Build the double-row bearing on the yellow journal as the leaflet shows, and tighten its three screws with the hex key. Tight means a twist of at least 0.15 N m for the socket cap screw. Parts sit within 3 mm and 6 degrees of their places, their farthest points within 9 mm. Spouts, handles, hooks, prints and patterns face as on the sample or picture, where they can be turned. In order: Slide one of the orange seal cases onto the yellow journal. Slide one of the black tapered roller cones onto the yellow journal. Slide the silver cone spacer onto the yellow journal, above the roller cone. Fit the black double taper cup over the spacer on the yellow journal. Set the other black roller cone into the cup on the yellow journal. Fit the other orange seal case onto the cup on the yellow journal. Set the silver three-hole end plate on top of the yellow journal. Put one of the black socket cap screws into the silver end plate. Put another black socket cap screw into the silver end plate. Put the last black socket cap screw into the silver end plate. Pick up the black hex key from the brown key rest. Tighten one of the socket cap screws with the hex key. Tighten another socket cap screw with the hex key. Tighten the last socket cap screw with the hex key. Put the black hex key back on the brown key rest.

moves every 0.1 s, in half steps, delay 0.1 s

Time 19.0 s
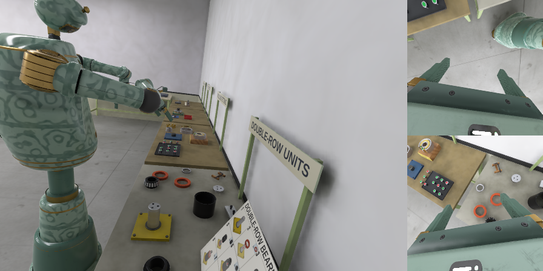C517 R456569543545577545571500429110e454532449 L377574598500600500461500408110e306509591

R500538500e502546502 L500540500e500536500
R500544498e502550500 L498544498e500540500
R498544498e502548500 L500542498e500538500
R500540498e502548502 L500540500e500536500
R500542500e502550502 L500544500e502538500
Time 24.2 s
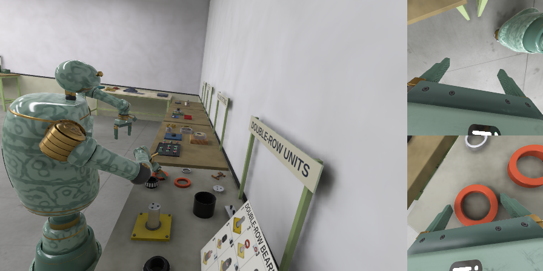C517 R455661547546577545571500429110e447610453 L377624598500600500461500408110e309546589

hold
hold
R498498498500500500460
R500498498500500500460
R500500500500500500460
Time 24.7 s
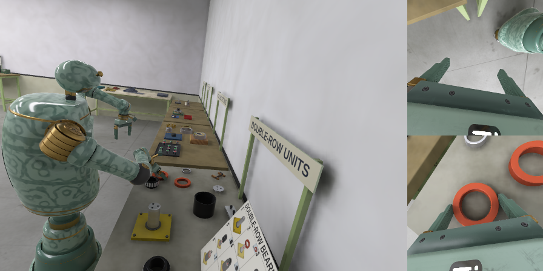C517 R455662547546577545571500429099e447610453 L377624598500600500461500408110e309546589

R500500500500500500490
R500500500500500500490
R500500500500500500490
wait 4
R500480500500498500500e512488500
R502456498500496500500e520480496
R510430488500490500500e534470483
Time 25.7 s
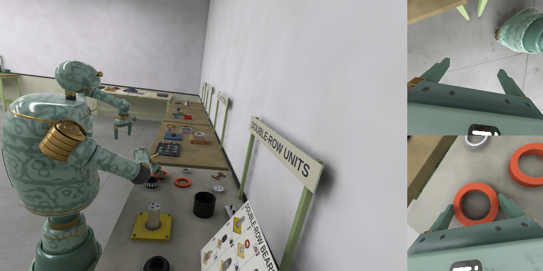C517 R455658547545577546572500430099e449608452 L377624598500600500461500408110e309546589

R522414476500486500500e547464467
R535414461500482500500e557460449
R547422447500482500500
R553434433500482500500
R551446423500482500500
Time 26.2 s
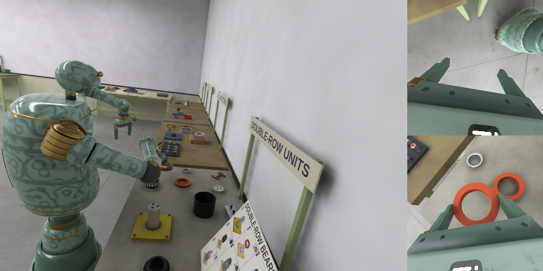C517 R463639538538577552580500440099e460601442 L377624598500600500461500408110e309546589

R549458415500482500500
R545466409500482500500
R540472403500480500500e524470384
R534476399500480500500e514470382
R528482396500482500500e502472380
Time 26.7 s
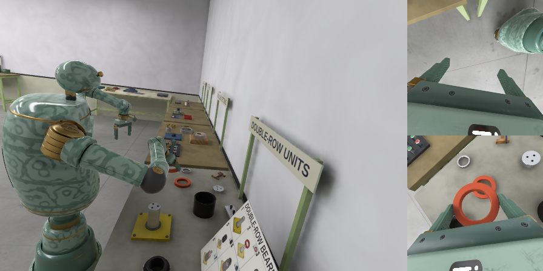C517 R475629512528577558590500457099e470592409 L377624598500600500461500408110e309546589

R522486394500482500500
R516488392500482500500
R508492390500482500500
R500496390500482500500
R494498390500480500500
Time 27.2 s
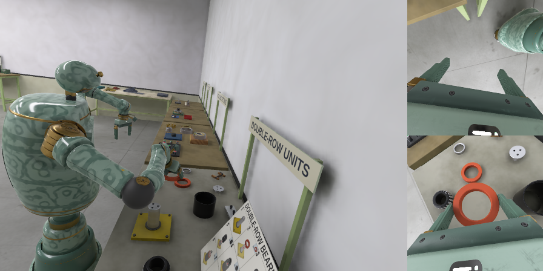C517 R478627487519577561596500470099e466587384 L377624598500600500461500408110e309546589

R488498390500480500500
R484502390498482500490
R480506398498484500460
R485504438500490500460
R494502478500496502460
